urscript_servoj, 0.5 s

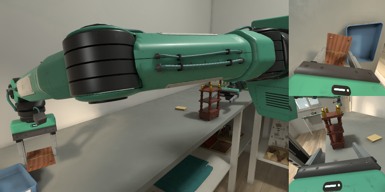R joints 76 64 -105 101 -13 56 -112, 489 -200 83, -17 95 -26, 98 17 0, 105. L joints 77 92 -89 79 93 -79 -13, 422 757 70, -1 0 -100, -1 100 0, 71. Torso joints 554. Base. Camera -189 743 371, 83 -50 -23, -52 -85 -3
servoj([1.3326, 1.1136, -1.8412, 1.7612, -0.2341, 0.9776, -1.9489]) # right
rq_move(12) # right
servoj([1.3406, 1.6110, -1.5506, 1.3730, 1.6240, -1.3732, -0.2344]) # left
rq_move(91) # left
set_torso([0.554])
set_base([0.000, 0.000, 0.0000])

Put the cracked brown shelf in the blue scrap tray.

servoj([1.2937, 1.5600, -1.5394, 1.0518, 1.6805, -1.3644, -0.2451]) # left
rq_move(114) # left
set_base([0.000, 0.000, -0.0002])
